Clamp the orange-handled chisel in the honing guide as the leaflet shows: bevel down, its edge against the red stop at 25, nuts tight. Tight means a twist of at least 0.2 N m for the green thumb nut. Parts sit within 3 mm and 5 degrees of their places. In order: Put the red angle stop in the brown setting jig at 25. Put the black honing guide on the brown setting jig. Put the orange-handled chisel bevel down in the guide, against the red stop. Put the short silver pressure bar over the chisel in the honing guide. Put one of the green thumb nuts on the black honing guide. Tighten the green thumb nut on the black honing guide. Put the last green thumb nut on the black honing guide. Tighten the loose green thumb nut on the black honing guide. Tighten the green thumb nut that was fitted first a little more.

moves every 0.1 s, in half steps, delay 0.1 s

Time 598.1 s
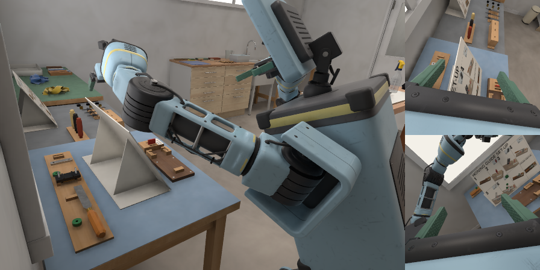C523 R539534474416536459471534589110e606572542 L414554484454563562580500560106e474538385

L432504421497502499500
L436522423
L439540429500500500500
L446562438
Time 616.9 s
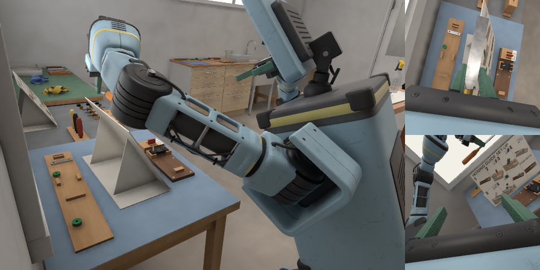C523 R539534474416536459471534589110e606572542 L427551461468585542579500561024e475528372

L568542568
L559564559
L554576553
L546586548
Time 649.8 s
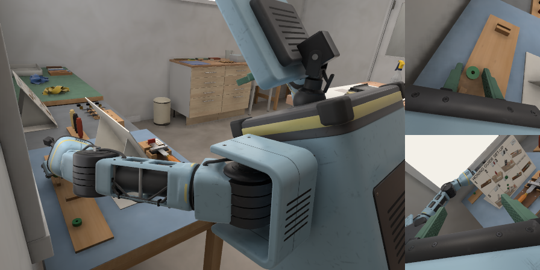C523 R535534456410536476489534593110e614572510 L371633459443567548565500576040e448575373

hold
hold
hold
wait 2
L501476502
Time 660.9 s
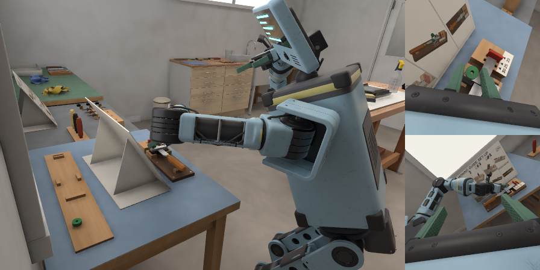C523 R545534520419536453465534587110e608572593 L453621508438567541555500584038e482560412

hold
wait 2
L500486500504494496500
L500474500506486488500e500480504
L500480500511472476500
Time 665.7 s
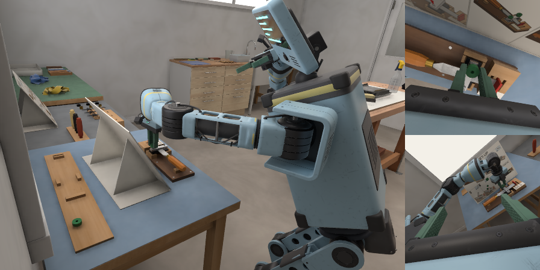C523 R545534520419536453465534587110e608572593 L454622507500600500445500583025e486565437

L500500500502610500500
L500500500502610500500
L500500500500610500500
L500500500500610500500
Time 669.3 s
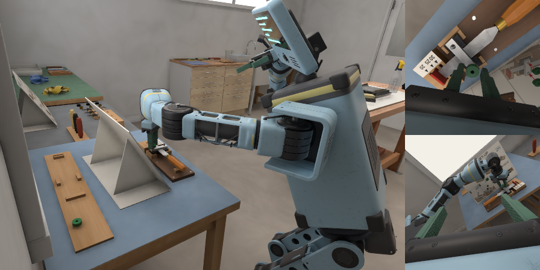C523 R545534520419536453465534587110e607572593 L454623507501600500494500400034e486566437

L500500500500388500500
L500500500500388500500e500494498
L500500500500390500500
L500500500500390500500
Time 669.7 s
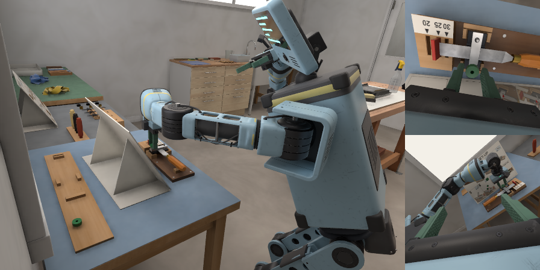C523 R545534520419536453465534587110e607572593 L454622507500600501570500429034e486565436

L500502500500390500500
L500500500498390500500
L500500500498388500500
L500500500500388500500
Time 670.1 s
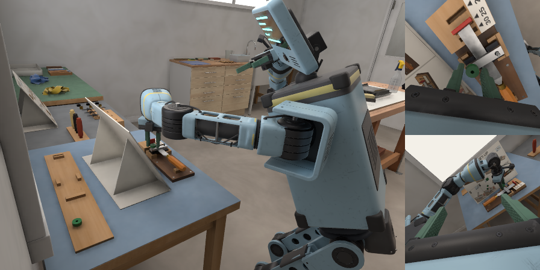C523 R545534520419536453465534587110e607572593 L454623507500600500600500494034e486565436

L500500500500390500500
L500500500500390500500
L500500500500390500500
L500500500500390500500
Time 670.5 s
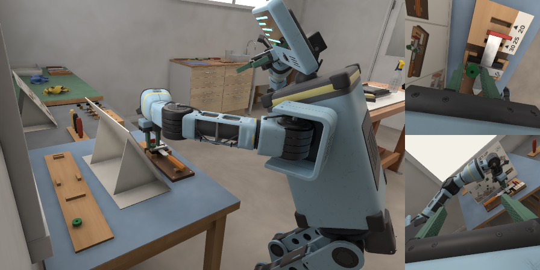C523 R545534520419536453465534587110e607572593 L454623507500600501564499577034e486566436

L500500500498390500500
L500500500498390500500e500492504
L500500500500388500500
L500498500500390500500
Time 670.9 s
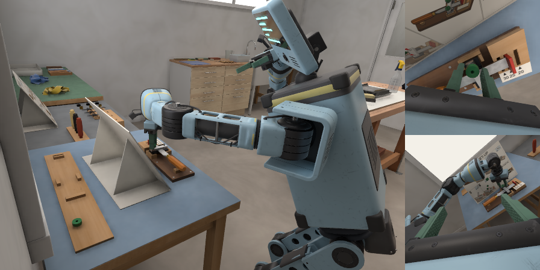C523 R545534520419536453465534587110e607572593 L454623507500600500496500600034e486565437

L500500500500390498500
L500502500500390498500
L500500500498388500500
L500500500498388500500
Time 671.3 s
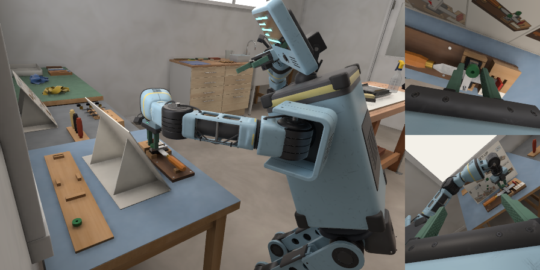C523 R545534520419536453465534587110e607572593 L454623507500600500417500555034e486565436

L500500500500390500500
L500500500500398500500
L500500500500436500500
hold
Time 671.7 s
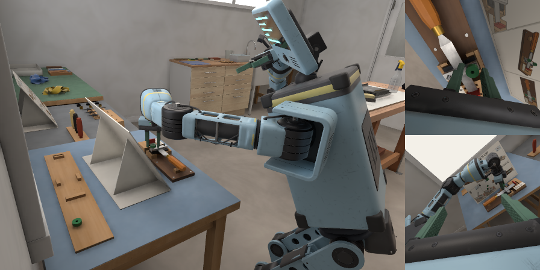C523 R545534520419536453465534587110e607572593 L454623507500600501400500492034e486565436

hold
hold
L500500500500500500466
hold
hold
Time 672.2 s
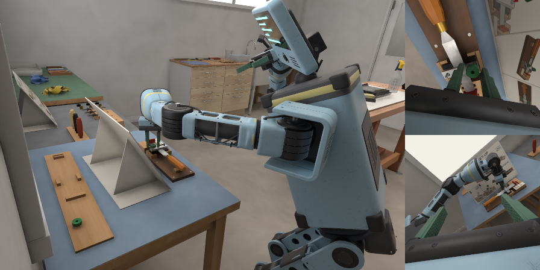C523 R545534520419536453465534587110e607572593 L454623507500600501401500488027e486565436

hold
L500500500500526500500
L500500500500570500500
L500500500500600500500
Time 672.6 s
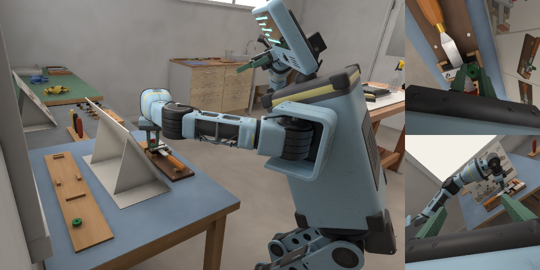C523 R545534520419536453465534587110e607572593 L454623507500600501400500503023e486565436

L500500500500608500500
L500500500500610500500
L500500500500610500500
L500500500502612500500
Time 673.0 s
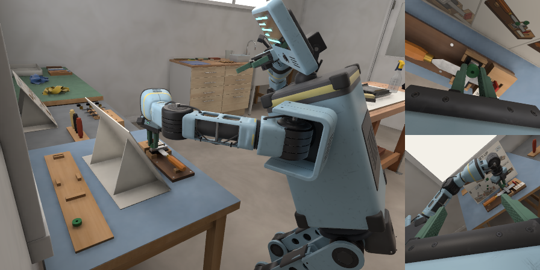C523 R545534520419536453465534587110e607572593 L454623507500600500434500575023e486566437

L500500500502612500500
L500500500500610500500
L500500500500610500500
L500500500502612500500
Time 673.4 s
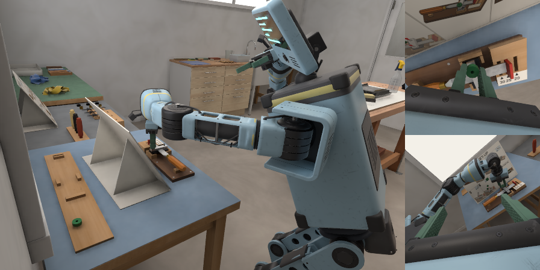C523 R545534520419536453465534587110e607572593 L454623507500600500511500599023e486566437

L500500500502610500500e500492498
L500500500502612500500
L500500500502612500500
L500500500502610500500
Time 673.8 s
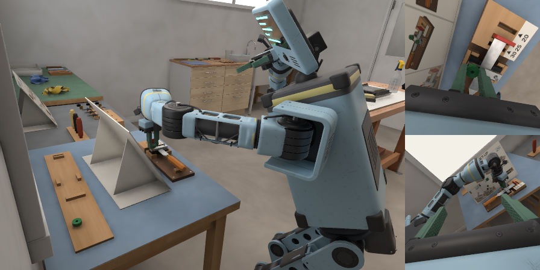C523 R545534520419536453465534587110e607572593 L454623507500600500582500558023e486565437

L502500500500610500500
L502500500500610500500
L500500500502612500500
L500500500502612498500
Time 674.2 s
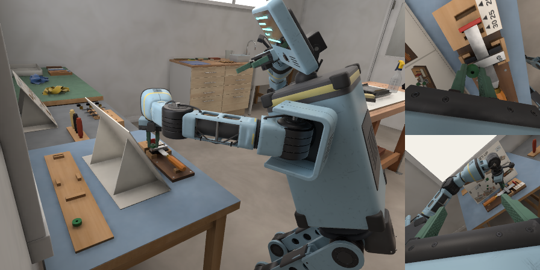C523 R545534520419536453465534587110e607572593 L454623507500600500598500478023e486565436

L500500500500610498500
L500500500500610500500
L500500500500610500500
L500500500500610500500
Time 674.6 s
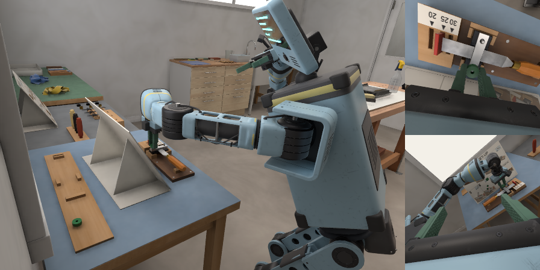C523 R545534520419536453465534587110e607572593 L454623507500600500549500413023e486565436

L500500500500610498500
L500500500500612498500
L500500500500612500500
L500500500502610500500
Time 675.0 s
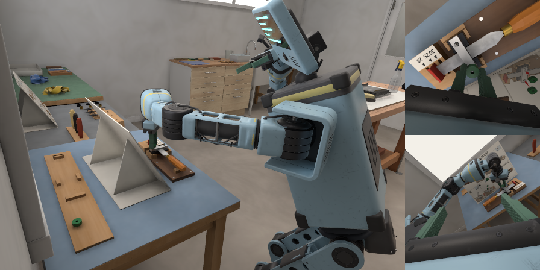C523 R545534520419536453465534587110e607572593 L454623507500600500468500405023e486566437

L500500500500610500500
L500500500500586500500
L500500500500542500500
hold
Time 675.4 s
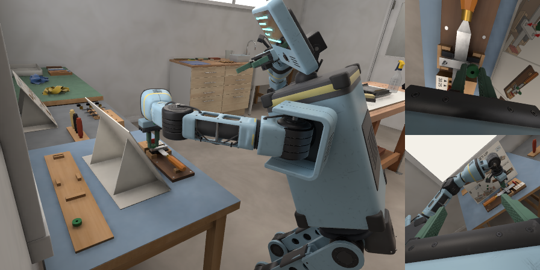C523 R545534520419536453465534587110e607572593 L454623507500600500415500447023e486566437

hold
L500500500500500500514
L500500500500500500511
hold
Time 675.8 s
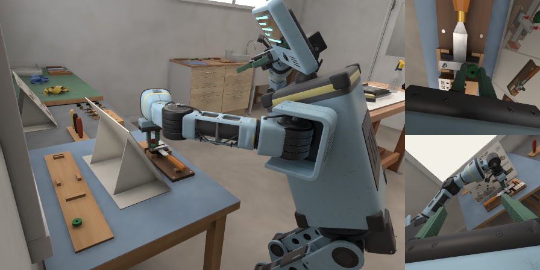C523 R545534520419536453465534587110e607572593 L454623507500600500414500449024e486566437

hold
L500500500500492500500
L500500500500452500500
L500500500500412500500
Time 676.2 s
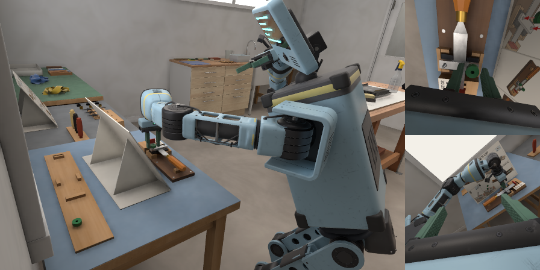C523 R545534520419536453465534587110e607572593 L454623507500600500418500443034e486566437

L500500500500394500500e500494498
L500500500500390500500
L500498500500390500500
L500500500500390500500
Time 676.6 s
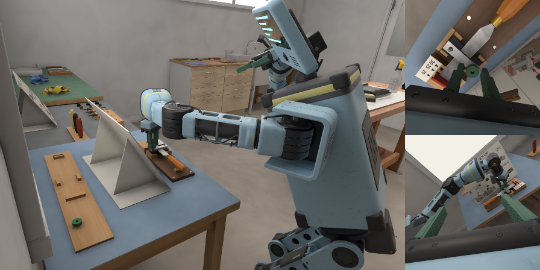C523 R545534520419536453465534587110e607572593 L454623507500600500473500404034e486565437

L500500500500388500500
L500500500500388500500
L500500500500388500500
L500500500500390498500
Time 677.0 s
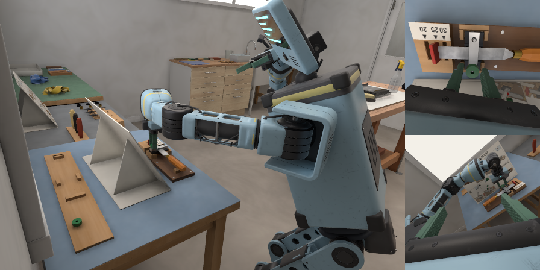C523 R545534520419536453465534587110e608572593 L454623507500600501562501422034e486566436

L500500500500390498500
L500500500498390500500
L500500500498390500500
L500500500500390500500
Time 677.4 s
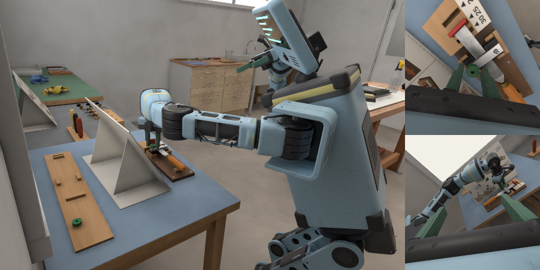C523 R545534520419536453465534587110e608572593 L454623507501600500599500483034e486566437

L500500500500388500500e498494498
L500500500500390500500
L500500500498390500500
L500500500498390500500
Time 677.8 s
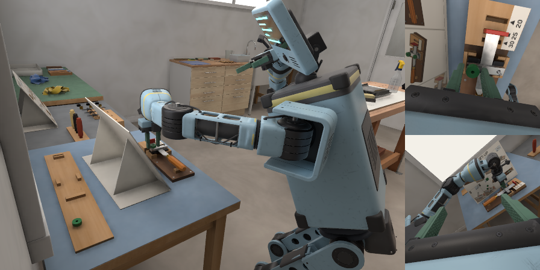C523 R545534520419536453465534587110e607572593 L454623507500600501578499562034e486565436

L502500500500390500500
L502500500500390500500
L500500500500388500500
L500500500500388500500
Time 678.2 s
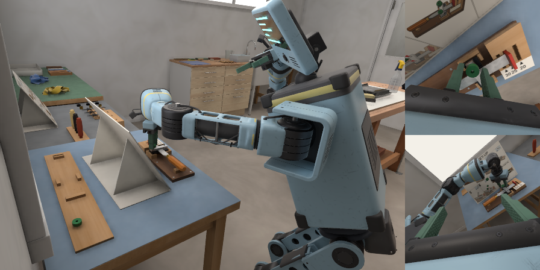C523 R545534520419536453465534587110e607572593 L454623507500600501496499600034e486565436

L500500500498390500500
L500500500498390498500
L500500500500390500500
L500500500500388500500
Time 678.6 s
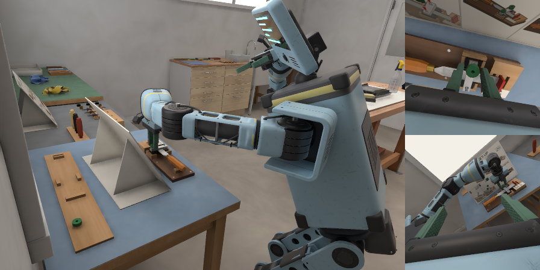C523 R545534520419536453465534587110e607572593 L454623507500600500430500572034e486566437

L500500500500390500500e500494500
L500500500500398500500
L500500500500436500500
L500502500500476498500
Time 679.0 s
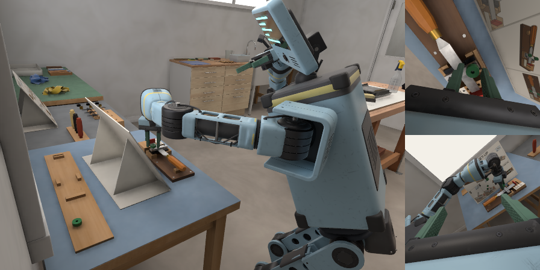C523 R545534520419536453465534587110e607572593 L454623507500600501400500493034e486565436

hold
hold
hold
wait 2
L502500500
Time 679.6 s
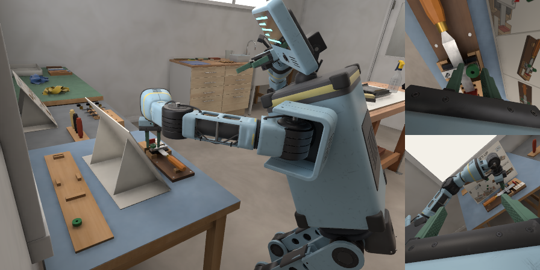C523 R545534520419536453465534587110e607572593 L454623507501600501401501488034e486565436

hold
hold
hold
L498500500
L496502500
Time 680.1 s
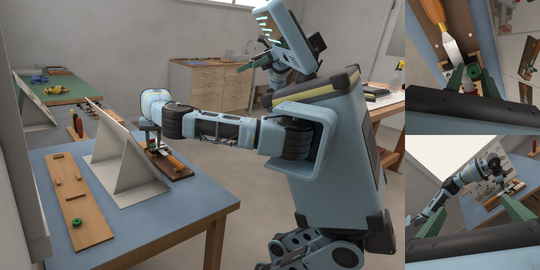C523 R545534520419536453465534587110e607572593 L454623507501600501401501488034e486565436

hold
hold
hold
L500500500500500500466
hold
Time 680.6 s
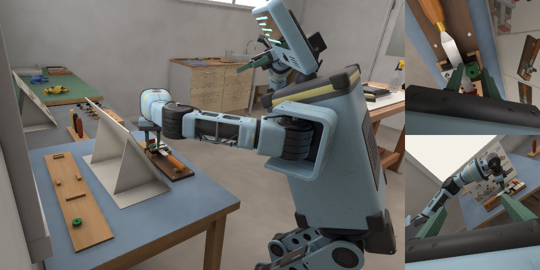C523 R545534520419536453465534587110e607572593 L454623507501600501401501488033e486565437

hold
hold
L500500500500526500500
L500500500500570500500
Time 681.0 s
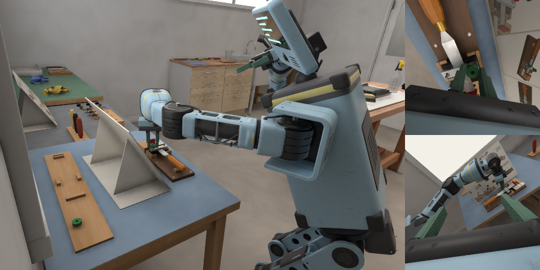C523 R545534520419536453465534587110e607572593 L454623507501600501400501496025e486565437

L500500500500600500500
L500500500500610502500
L500500500502610500500
L500500500502610500500
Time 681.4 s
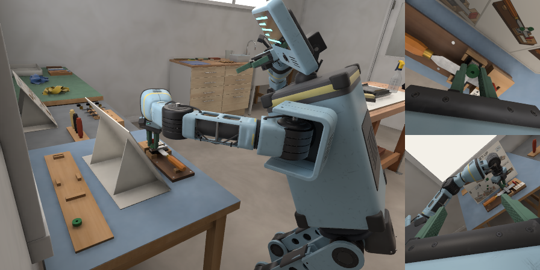C523 R545534520419536453465534587110e607572593 L454623507500600500420500560025e486565437

L500500500500610502500
L500500500500610500500
L500500500502610500500
L500500500502610500500
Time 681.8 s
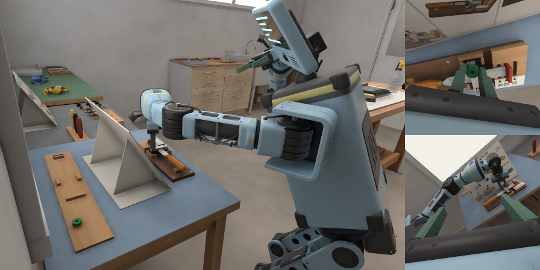C523 R545534520419536453465534587110e607572593 L454623507500600500490500600025e486566437

L500500500502612500500
L500500500502612500500
L500500500502610500500
L500500500500610500500
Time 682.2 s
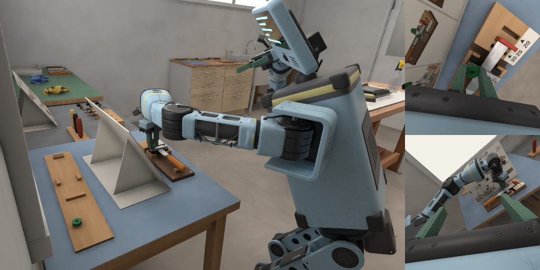C523 R545534520419536453465534587110e607572593 L454623507500600500575500566025e486566436

L500500500500610500500
L500500500500612498500
L500500500502612498500
L500500500502610498500e500494500
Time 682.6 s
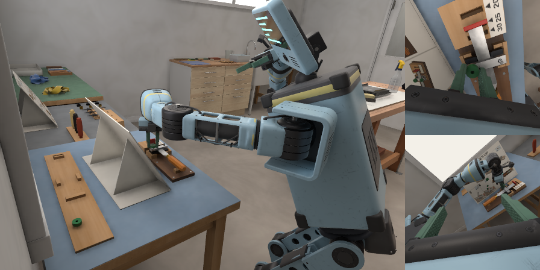C523 R545534520419536453465534587110e607572593 L454623507500600500599500488025e486566437

L502500500500610500500
L502500500500610500500
L500500500500610498500
L500500500500610498500
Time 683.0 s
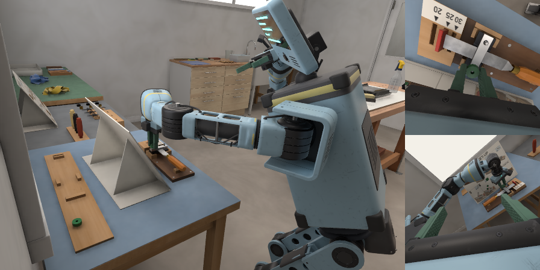C523 R545534520419536453465534587110e607572593 L454623507500600500559500419025e486565437

L500500500500612500500
L500500500500612500500
L500500500500610498500
L500500500500610500500
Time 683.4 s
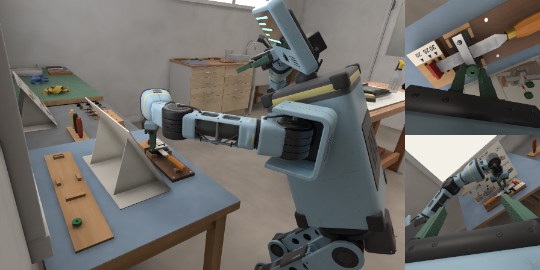C523 R545534520419536453465534587110e607572593 L454623507500600500479500402025e486566437

L500500498500610500500
L500500498500610500500
L500500500500586500500
L500500500500542500500
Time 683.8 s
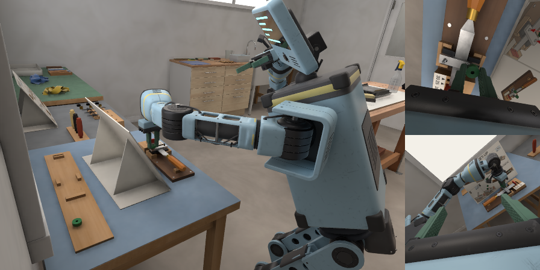C523 R545534520419536453465534587110e607572593 L454623507500600501421501439025e486566436

hold
hold
L500500500500500500515
L500500500500500500509
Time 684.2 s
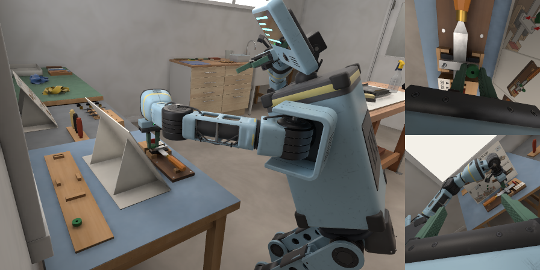C523 R545534520419536453465534587110e607572593 L454623507500600501415501448025e486566436

hold
hold
L500500500500492500500
L500500500498454500500
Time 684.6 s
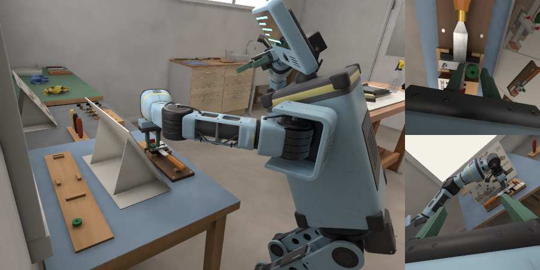C523 R545534520419536453465534587110e607572593 L454623507500600501416501446034e486566436

L500500500498412500500
L500500500500392500500
L500500500500390500500
L500500500500390500500e500494498
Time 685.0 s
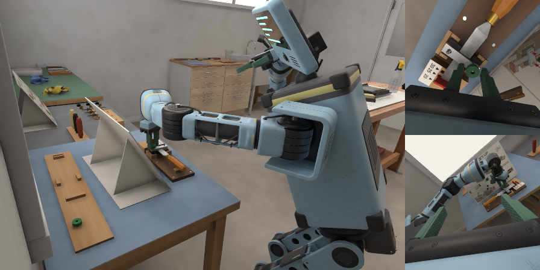C523 R545534520419536453465534587110e607572593 L454623507500600501464501407034e486566437

L500500500500390500500
L500498500500390500500
L500500500500390500500
L500500500500388500500
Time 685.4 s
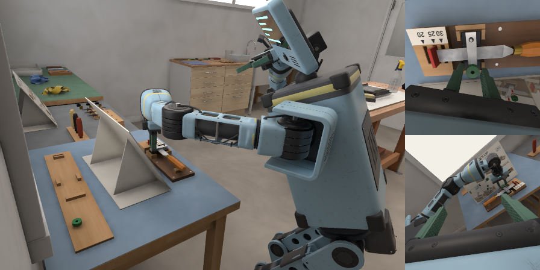C523 R545534520419536453465534587110e607572593 L454623507500600501545501411034e486565437

L500500500500388498500
L500500500500390498500
L500500500498390500500
L500500500498390500500
